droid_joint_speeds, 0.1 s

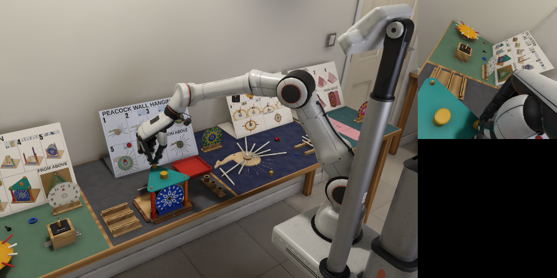R joints -28 30 80 21 53 -76, 630 417 174, 2 0 -100, 35 94 1, 0, tips 21 56 176, 24 73 178, 9 62 102, -14 57 91, -30 56 82. Torso joints 463. Base. Camera -470 898 923, 73 -49 -48, -55 -84 2

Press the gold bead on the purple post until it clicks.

[0.04, 0.00, -0.21, -0.16, 0.23, 0.05, 1.00, 0.000, -0.130, 0.010, -0.010, 0.119, 0.000, 0.000, 0.008, 0.028, 0.001, -0.003, 0.028, -0.009, -0.007, 0.017, 0.000, 0.000, 0.000, 0.00]
